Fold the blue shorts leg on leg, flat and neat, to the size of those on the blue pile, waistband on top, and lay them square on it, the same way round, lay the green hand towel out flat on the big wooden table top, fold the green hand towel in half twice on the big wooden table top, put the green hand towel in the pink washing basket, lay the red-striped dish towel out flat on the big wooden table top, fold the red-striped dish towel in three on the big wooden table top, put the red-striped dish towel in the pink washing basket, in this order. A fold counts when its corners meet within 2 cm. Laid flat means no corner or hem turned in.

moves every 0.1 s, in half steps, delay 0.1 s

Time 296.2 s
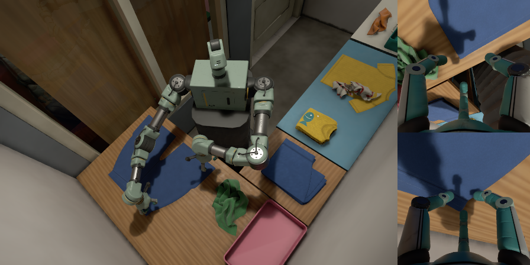C562 R373841314500600500563500423044t500470646i526515646m474515646e382782385 L460824368500600500429500570071t500550647i535480647m465480647e525753345

R506502503500510500500 L502520500t500489500i495503500m505503500
R506502503500510502500 L502520500500502502500t500488500i495503500m505503500
R508500503500510502500 L500520500t500488500i497502500m503502500
R506500503498508502500 L500520500t500497499i495503499m505503499
R506500503498508500500 L500520500500502500500t500489497i484509494m516509494
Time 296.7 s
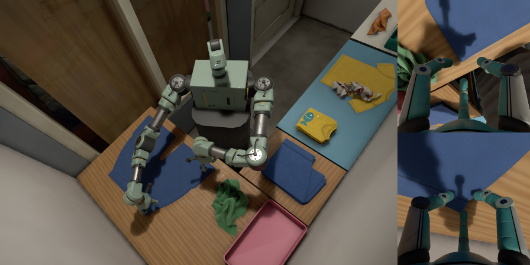C562 R374842314500600500558500418044t500470646i526515646m474515646e382783385 L460829367500600500430500571049t500535647i527485647m473485647e524756345

R505502505500508500500 L502520500t500497499i497502499m503502499
R505500505500510500500 L502520500500502500500t500489497i490506496m510506496
R508500503500510500500 L502520500t500500502i508496503m492496503
R506500503500508500500 L500520500500502500500i507496502m493496502
R506502503500508500500 L500520500t500503502
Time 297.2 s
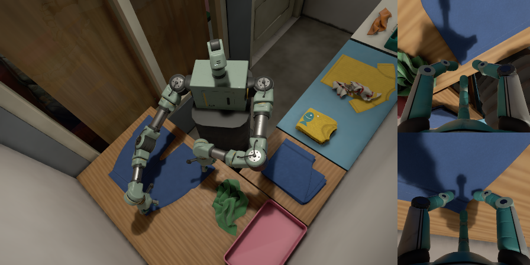C562 R374843314500600500552500415044t500470646i526515646m474515646e382784385 L459834367500600500430500572038t500529646i522487646m478487646e524759345

R505502505500508500500 L500520500500502500500
R505502505500510500500 L502520500
R506500503500510500500 L502520502500502500500
R506500503500508500500 L502520500
R508500503500508500500 L500520500500502502500
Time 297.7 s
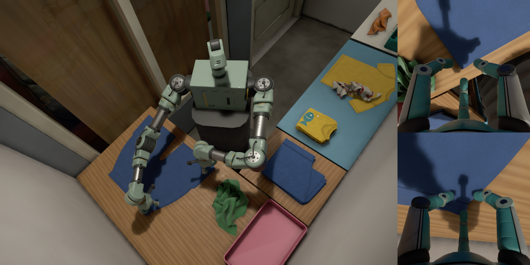C562 R375845314500600500546500411044t500470646i526515646m474515646e383784385 L459839367501600500431500573044t500530647i526485646m474485646e523763346

R505502505500508500500 L500522500500502502500
R505502505500510500500 L500522500
R506502503500510502500 L502520500500502500500
R506500503500508502500 L500518500
R506500503500506500500 L502516500498502500500
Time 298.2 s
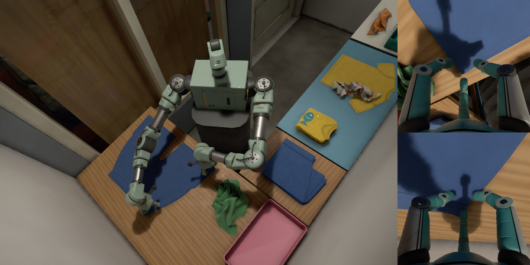C562 R375846314500600500540500408044t500470646i526515646m474515646e383785385 L459844366500600500432500574044t500530647i526485646m474485646e523766346

R505498505500506500500 L502512500
L502508500
R503496505
L502500502
hold
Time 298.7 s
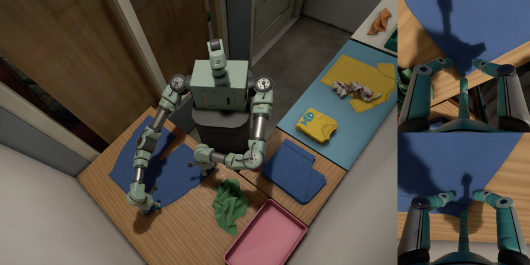C562 R376846314500600500538500407044t500470646i526515646m474515646e383785385 L459846366500600500433501574044t500530647i526485646m474485646e522767346

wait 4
R505496505
hold
R505496505
hold
hold
hold
R504496503 L502500500
R504498503 L502502500
